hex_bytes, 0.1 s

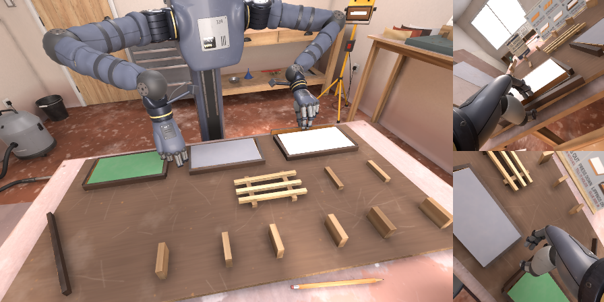R -178 403 495, -19 90 39, 40 43 -81, 31, tips 15 24 125, 24 70 125, 6 70 125, -10 40 66, -21 39 59. L 270 444 689, 5 93 -37, -13 37 92, 32, tips 14 -24 124, 24 -70 125, 7 -70 125, -10 -40 66, -22 -39 59. Base. Camera 482, -4 63 78, 100 6 0

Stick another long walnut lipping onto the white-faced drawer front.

800800800800800800AEC8008008008008008008008008008008008008008008008027FD8078317F1805AB6800800800800800800800800800800800800800800800800800800
